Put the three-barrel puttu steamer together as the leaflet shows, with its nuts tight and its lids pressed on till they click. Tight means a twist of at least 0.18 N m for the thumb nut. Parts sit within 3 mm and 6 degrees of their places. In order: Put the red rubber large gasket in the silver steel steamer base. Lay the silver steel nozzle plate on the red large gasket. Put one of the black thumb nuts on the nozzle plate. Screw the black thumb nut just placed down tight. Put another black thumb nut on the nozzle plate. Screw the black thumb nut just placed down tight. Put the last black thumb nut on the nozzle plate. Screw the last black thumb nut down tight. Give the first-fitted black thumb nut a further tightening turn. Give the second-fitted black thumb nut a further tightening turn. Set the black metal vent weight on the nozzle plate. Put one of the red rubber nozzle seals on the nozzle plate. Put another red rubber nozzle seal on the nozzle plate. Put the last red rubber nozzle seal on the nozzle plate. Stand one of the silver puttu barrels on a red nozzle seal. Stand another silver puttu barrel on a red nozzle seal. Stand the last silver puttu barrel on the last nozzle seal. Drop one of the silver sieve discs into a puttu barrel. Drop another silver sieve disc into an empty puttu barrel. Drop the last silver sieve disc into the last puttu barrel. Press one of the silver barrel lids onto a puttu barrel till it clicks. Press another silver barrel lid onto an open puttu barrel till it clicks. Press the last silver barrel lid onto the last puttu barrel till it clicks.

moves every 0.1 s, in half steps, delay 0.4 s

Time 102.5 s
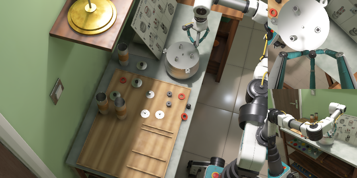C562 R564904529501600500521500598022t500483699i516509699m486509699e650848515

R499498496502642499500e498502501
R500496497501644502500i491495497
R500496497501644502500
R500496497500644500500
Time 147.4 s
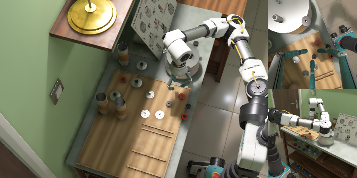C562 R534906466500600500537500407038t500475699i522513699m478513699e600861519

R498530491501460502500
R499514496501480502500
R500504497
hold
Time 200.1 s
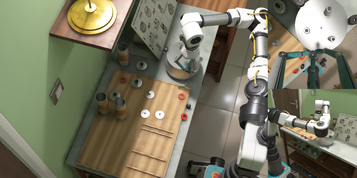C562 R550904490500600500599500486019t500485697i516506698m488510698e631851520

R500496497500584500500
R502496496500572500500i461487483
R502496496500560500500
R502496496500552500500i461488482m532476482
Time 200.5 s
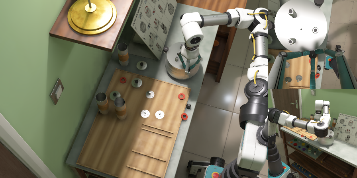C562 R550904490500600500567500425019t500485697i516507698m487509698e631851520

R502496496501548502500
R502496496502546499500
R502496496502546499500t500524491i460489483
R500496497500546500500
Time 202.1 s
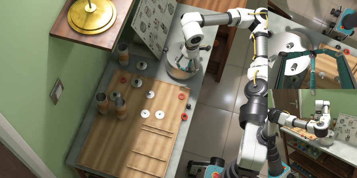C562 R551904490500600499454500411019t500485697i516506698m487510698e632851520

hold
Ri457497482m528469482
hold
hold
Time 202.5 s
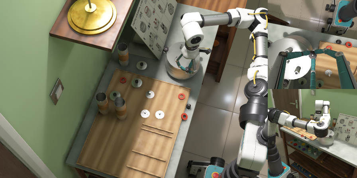C562 R551904490500600500438500421019t500485697i516506698m487511698e631851520

Rt501522492i457498482m528469482
hold
hold
Rt501522492i456499482m528468482
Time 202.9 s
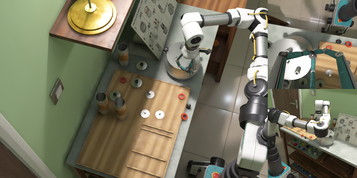C562 R551904490500600500438500422019t500485697i515506698m487511698e631851520

hold
hold
R499494496t500511496i478496492m516485492
Rt500501500i500499500m501500500
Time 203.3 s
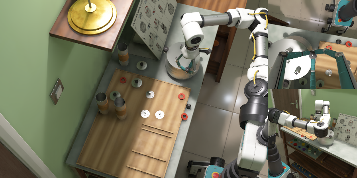C562 R551904490500600500438500422019t500485697i515506698m487511698e631851520

Rt500499500i501500500m500501500
Rt500499500i501502500m499501500
Rt500499500i500502500m498500500
Rt500499500i501502500m498500500
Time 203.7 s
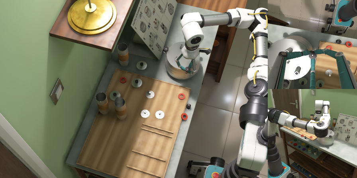C562 R551904490501600500438500422020t500485697i516506698m486510698e631851520

Ri501502500
Rt500499499
R502494499
R503484498501500502500e513484498
R503468498t500499501i501501500m498500500e513474498
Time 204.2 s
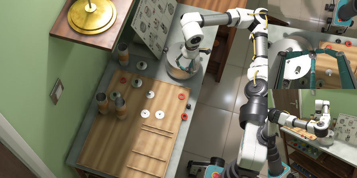C562 R551904490500600500437500422026t500481698i518508699m484512699e631851520

R502454496t500497502i501502501m497500501e510464497
R502440496t500497502e505462496
R500432497i501502500m498500500e503458498
R500432497500500500500t500499501m499500500e503452498
R500438497t500499500i501501500m499500500e505450496
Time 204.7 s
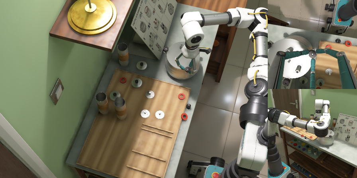C562 R551902490500600500437500422028t500480697i519509699m483512699e631850520

R500440497t500499500e506450498
R500448497e506454498
R500454497e506458498
R500456497e506462498
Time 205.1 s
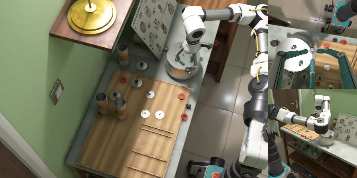C562 R551891490500600500437500422033t500477699i520511699m480512699e630843519

R500458497e508462497
R502450496e506456498
R502454496e508456497
R500448497e506452498
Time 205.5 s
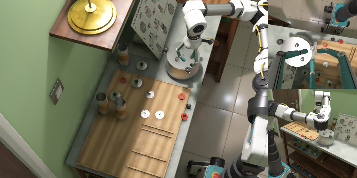C562 R551883490500600500437500422034t500476699i521512699m480512699e630836519

R499450496e506452498
R499448496e506450498
R502448496e509448498
R500454497e509452498
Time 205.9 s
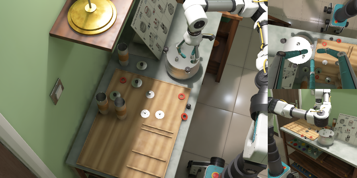C562 R551875490500600500437500422034t500476699i521512699m480512699e630830519

R500464497e512452499
R500478497
hold
hold
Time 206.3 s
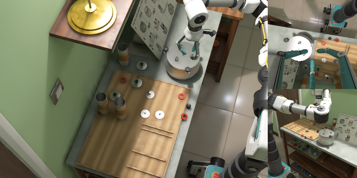C562 R551867490500600500437500422034t500476699i521512699m480512699e629823519

hold
hold
B500495500
B499484500
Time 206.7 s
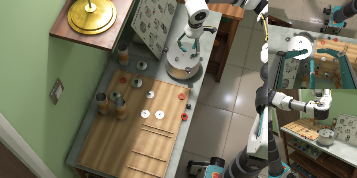C562 R551863490500600500437500422034t500476699i521512699m480512699e630817519

B499470500
B499457500
R507502512497500500500 B499449500
B498444500
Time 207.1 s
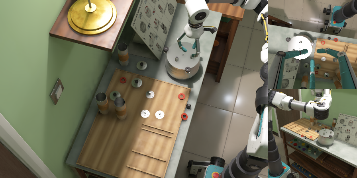C562 R551863490500600501437500422034t500476699i521512699m480512699e630817519

B498444500
B498448500
B499455499
B499464499
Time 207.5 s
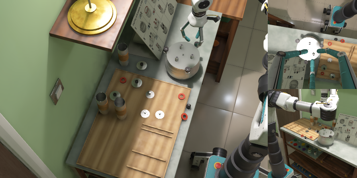C562 R556863508500600500437500422034t500476699i521512699m480512699e636816534

B499475500
B499488500
hold
R498494487
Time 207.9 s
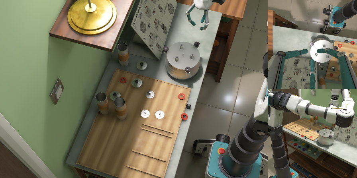C562 R564864530500600499437499422034t500476699i521512699m480512699e642817555

hold
hold
hold
hold
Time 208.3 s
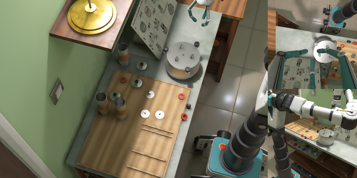C562 R565863533500600500437500422034t500476699i521512699m480512699e642819562

hold
hold
hold
hold
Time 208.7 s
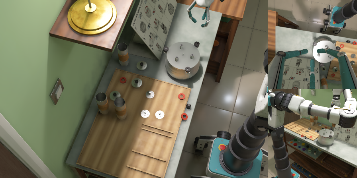C562 R565863532500600500437500422034t500476699i521512699m480512699e643818561

R500504483500496500500t500498500i501501500m498501500
R496514468500492500500
R491534434500486500500
R487550405500480500500
R484566377500474500500
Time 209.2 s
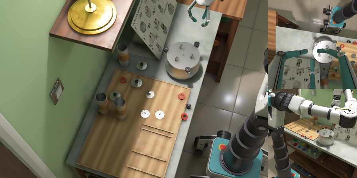C562 R565863533500600500437500422034t500476699i521512699m480512699e644818562

R480574363500468500500e423560487
R480578355500466500500e411558481
R479578354500466500500e404558474
R481580353500466500500e399552468
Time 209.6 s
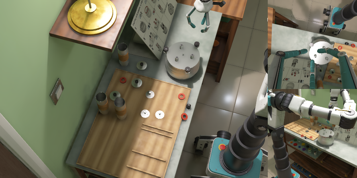C562 R564868525500600500442500418038t500474699i522513699m478513700e639822561

R481580353498466501500e400558459
R481580353498466501500e398564446
R482582354498466501500
R481588357498466501500
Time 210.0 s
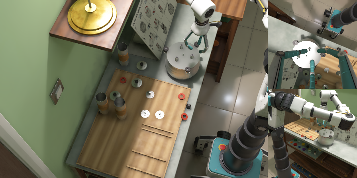C562 R560881502501600500458500409038t500474699i522513699m478513700e623833558

R482592364500468503500
R484598377500468503500
R488596397500472503500
R492584426498476501500
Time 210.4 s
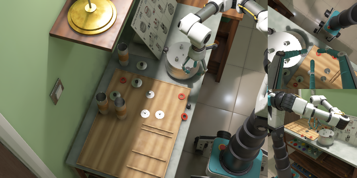C562 R556897476501600500479500402038t500474699i522513699m478513699e599847545

R497566455500484500500
R497542480500490500500
R500526490
R500512497498496501500
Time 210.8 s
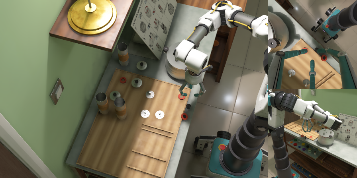C562 R553911458500600500495500400038t500474699i522513699m478513699e590856535

hold
hold
hold
hold
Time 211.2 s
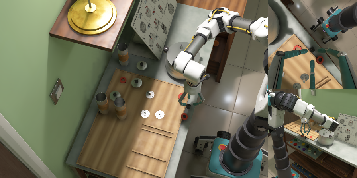C562 R552920452500600500503500400038t500474699i522513699m478513699e589861531

hold
R502498499
R503500500
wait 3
R505514496503504500500
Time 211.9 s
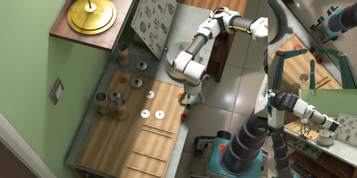C562 R552921452500600499504499400038t500474699i522513699m478513699e590861532

R508532494503506500500
R508546494
R505548494500504500500
R502538496
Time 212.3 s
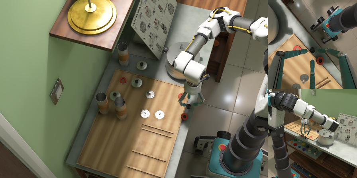C562 R552922453500600499504499400038t500474699i522513699m478513699e590861532

R502526496t500502500i498499500m502498500
R502512499t500505500i496498500m504497500
R500504497
R502502499t500504500i496498500m504498500
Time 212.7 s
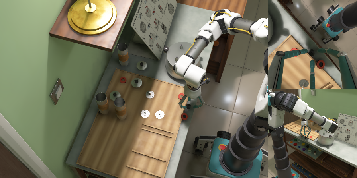C562 R553929452500600500501500400038t500474699i522513699m478513699e592863531

Rt500504500i496498500m504498500
Rt500504500i496498500m504498500
Rt500504500i496498500m504498500
Rt500499500i496498500m501500500
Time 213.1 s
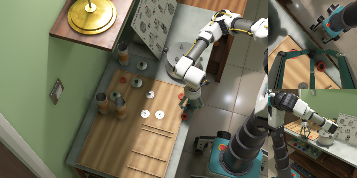C562 R553932452500600500501500400028t500479699i518511699m482510699e593865531

Rt500499500i496497500
Ri496497500m499500500
Ri496497500
R500492497t500504499i496498498m505497498
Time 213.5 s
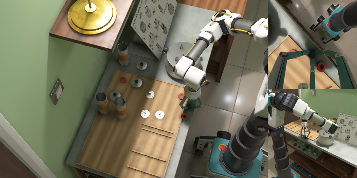C562 R553932452500600500501500400021t500483700i514508699m485509700e593865531

R500478497t500507498i493496497m509494497
R500450500500506500500t500506498i495497497m508495497e487480510
R499418508500516500500t500506498i494497497m508494497e484470515
R497390527500526500500t500507498i493496497m510494497e487456527
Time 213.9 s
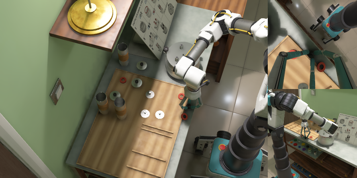C562 R553932452500600500501500400020t500481700i510506700m484509700e593865531

R495372551500530500500m510493497
R492370580502532499500t500507498
R490380607502536499500t500508498i491495497m511492496
R487396627502540499500t500510497i490494496m512491495
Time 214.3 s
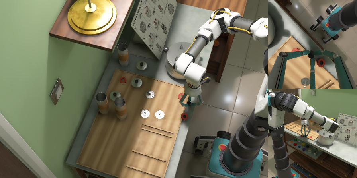C562 R553923453500600500496500400017t500483699i509505698m486509699e591863532

R486414640502546499500i489494496m513490495
R484428646500548500500
R483438652500548500500
R482452650500544500500
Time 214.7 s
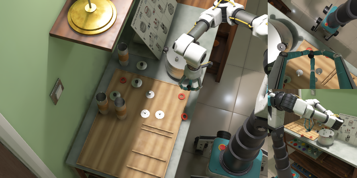C562 R551903467500600500477500403016t500483699i509505698m486509700e593853539

R484472646502540499500
R486494620503534500500
R492516583503526500500
R496524545503516500500
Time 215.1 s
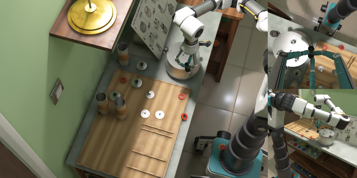C562 R548890495500600500449500414015t500483699i508505698m486509700e611839553

R499524518503510500500t500511497i491495497
R501516504
hold
hold
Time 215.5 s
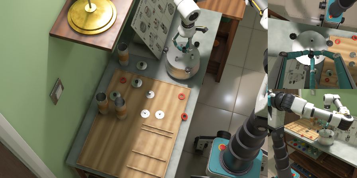C562 R547890511501600500436500423015t500483699i508505698m486509700e619835557

R500498497m513489494
hold
hold
R501504492502500503500
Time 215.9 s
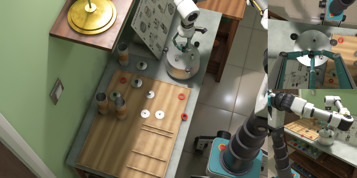C562 R546893513500600501433501425015t500483699i508505699m486509700e621836557

R503512488505500506500
R505516486506500505500
R506514488505500504500
R504510492
R504510495
